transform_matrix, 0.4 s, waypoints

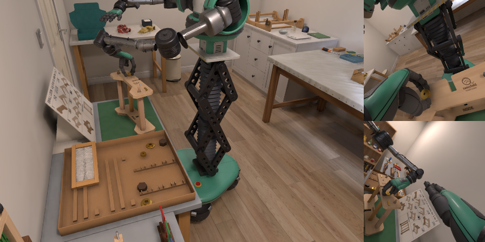R 451 -266 408, 24 41 -88, 42 77 48, 29, tips 56 104 74, 27 143 97, 5 153 102, -18 145 98, -39 121 88. L 436 -8 247, -2 0 -100, 89 45 -2, 19, tips 14 -32 124, 24 -64 126, 6 -67 125, -10 -43 56, -22 -42 51. Base. Camera 565 1252 750, -27 -80 -54, -95 32 0
right matrix: -0.875 0.421 0.238 0.451 0.483 0.772 0.414 -0.266 -0.010 0.477 -0.879 0.408; gripper: 0.029; thumb: 0.056 0.104 0.074; index: 0.027 0.143 0.097; middle: 0.005 0.153 0.102; ring: -0.018 0.145 0.098; little: -0.039 0.121 0.088
left matrix: -0.450 0.893 -0.021 0.436 0.893 0.450 -0.001 -0.008 0.009 -0.019 -1.000 0.247; gripper: 0.019; thumb: 0.014 -0.032 0.124; index: 0.024 -0.064 0.126; middle: 0.006 -0.067 0.125; ring: -0.010 -0.043 0.056; little: -0.022 -0.042 0.051
base: 0.000 0.000 0.000

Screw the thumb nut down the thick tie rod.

right matrix: -0.875 0.421 0.238 0.451 0.483 0.772 0.413 -0.266 -0.010 0.477 -0.879 0.408; ring: -0.018 0.144 0.097; little: -0.040 0.123 0.085
left matrix: -0.630 0.776 -0.023 0.436 0.776 0.630 0.005 -0.007 0.018 -0.015 -1.000 0.246; gripper: 0.024; thumb: 0.014 -0.029 0.124; index: 0.024 -0.067 0.125; middle: 0.006 -0.070 0.125
